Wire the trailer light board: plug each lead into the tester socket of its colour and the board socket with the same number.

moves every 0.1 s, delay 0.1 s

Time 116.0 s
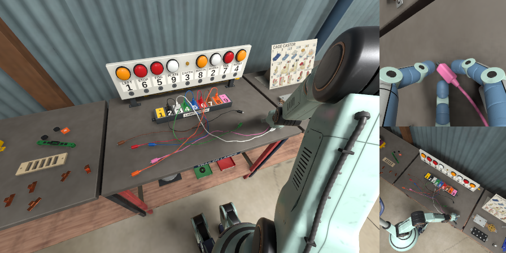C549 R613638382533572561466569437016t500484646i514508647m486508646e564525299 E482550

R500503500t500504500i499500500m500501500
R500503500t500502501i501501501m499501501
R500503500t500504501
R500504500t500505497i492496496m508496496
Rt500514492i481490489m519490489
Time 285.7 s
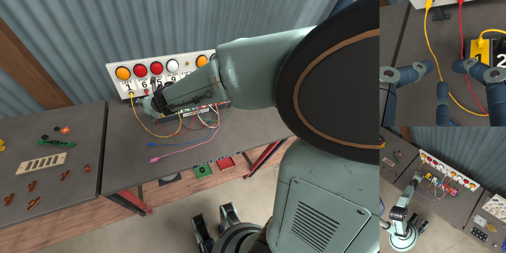C549 R458607357440567544576565505030t500478647i520511646m480511646e538513275 E482550

R523534465479483506500
R518535471480485505500
R512535479483488505500
R506534487486491505500
R501529493491494504500
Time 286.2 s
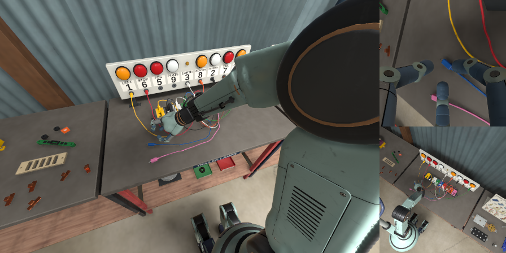C549 R465623342428569508569573501030t500478647i520511646m480511646e536518285 E482550

R498522497495496502500
R498512499497498501500
hold
R500500501
hold
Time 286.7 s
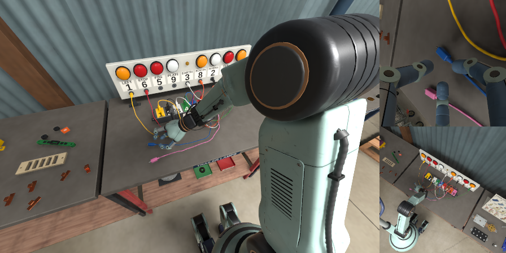C549 R465630341425567499567575499030t500478647i520511646m480511646e534521291 E482550

R499501501
R493504501
R487507502501499500500
R483510502
R482511502500499500500
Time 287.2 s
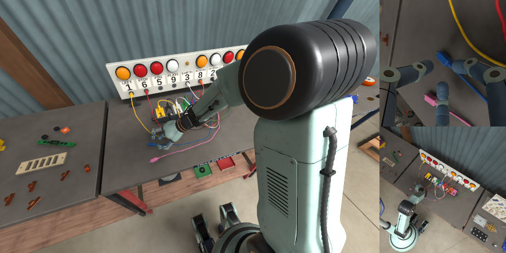C549 R459634341425567499567575501030t500478647i520511646m480511646e532524294 E482550

R485510502
R488510501
R492507500
R494504499
hold
